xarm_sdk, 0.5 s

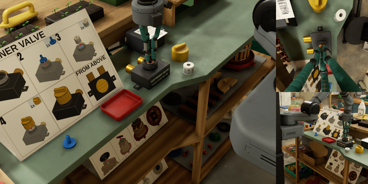R 585 -74 98, -1 1 -100, -81 -58 0, 10. Base. Camera -39 615 712, 55 -54 -64, -74 -67 -6
arm.set_servo_cartesian([585.0, -73.9, 98.1, 179.9, 0.4, -54.3])
arm.set_gripper_position(69)
base.move(0.0, 0.0, 0.0)

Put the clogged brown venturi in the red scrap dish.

arm.set_servo_cartesian([579.7, -49.8, 129.1, 180.0, 0.4, -54.3])
arm.set_gripper_position(0)
base.move(0.0, -0.1, 0.0)
